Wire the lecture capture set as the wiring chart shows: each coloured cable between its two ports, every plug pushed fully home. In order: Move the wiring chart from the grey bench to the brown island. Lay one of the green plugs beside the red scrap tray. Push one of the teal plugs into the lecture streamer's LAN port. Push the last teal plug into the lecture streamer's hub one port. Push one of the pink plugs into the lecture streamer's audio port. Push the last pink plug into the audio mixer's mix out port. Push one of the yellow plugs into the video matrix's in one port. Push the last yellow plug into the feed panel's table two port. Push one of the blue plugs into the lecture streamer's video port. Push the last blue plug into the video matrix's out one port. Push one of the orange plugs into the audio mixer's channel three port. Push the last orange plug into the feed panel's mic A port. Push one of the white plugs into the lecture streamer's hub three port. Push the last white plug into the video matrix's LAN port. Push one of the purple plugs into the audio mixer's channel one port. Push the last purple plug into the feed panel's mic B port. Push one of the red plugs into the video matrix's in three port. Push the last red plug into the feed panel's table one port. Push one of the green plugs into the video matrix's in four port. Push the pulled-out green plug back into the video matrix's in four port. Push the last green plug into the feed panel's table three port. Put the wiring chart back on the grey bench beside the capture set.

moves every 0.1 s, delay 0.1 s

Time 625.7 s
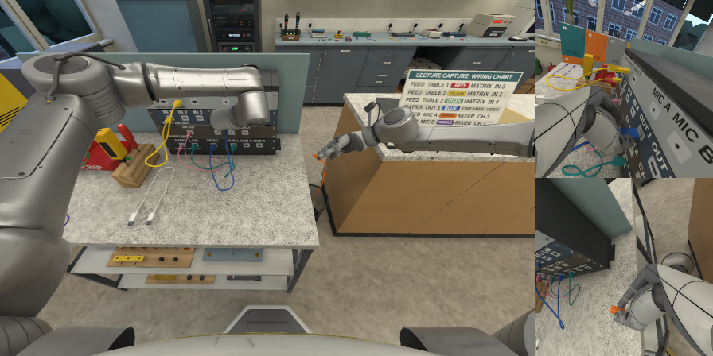C549 R548603370415543471502559581002t516535635i518558635m507548567r489547560e637537295 L464588402496566575600499506007t515469634i517440636m507452567r489453560e418533334 E500548

Lt503466487
Lt503466487
Lt503466487
Lt503466487
Lt503466487
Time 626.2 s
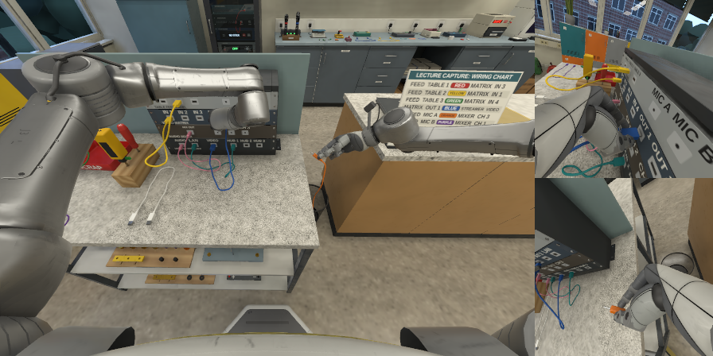C549 R548603370415543471502559581002t516535635i518558635m507548567r489547560e637537295 L464588402496566575600499506007t515469634i517440636m507452567r489453560e418533334 E500548

Lt503466487
L499499502t503466487
L499499503t503466487e505497501
L499500505t503466487e507494501
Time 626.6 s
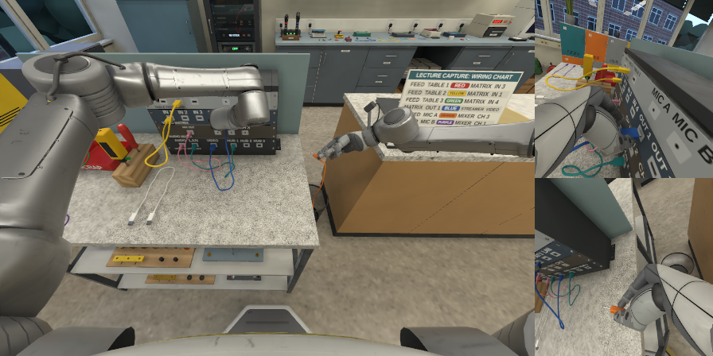C549 R548603370415543471502559581002t516535635i518558635m507548567r489547560e637537295 L464588402496566575600499506007t515469634i517440636m507452567r489453560e418533334 E500548

L498500506t503466487e507493501
L498500506t503466487e507494501
L499499507t503466487e507495501
L499501507t503466487e507496501
